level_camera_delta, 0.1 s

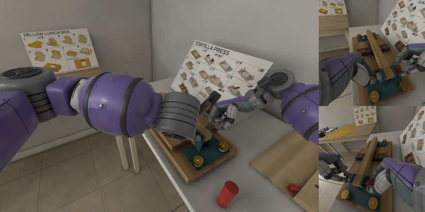R 185 349 345, -48 72 -51, -49 26 83, 7, tips 15 31 124, 15 61 126, 6 45 64, -10 43 57. L 100 347 298, 54 84 5, 47 -26 -84, 0, tips 14 -39 123, 18 -50 125, 7 -44 68, -10 -41 61. Base. Camera 443, 0 59 81, 100 0 0

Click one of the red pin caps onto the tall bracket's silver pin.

R497499498500500500493t501508498i501493498m500500500r500500500 L501500500500500500501t501496499i500499500m500500501r500500500 B500500500
